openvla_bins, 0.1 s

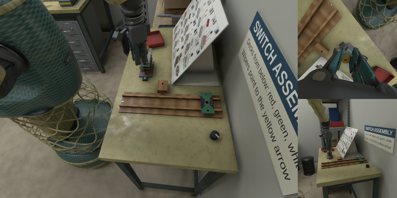R -37 -166 644, 8 60 80, -39 -72 58, 22. Camera 521, -8 -60 -80

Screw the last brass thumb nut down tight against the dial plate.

128 125 130 132 156 164 28
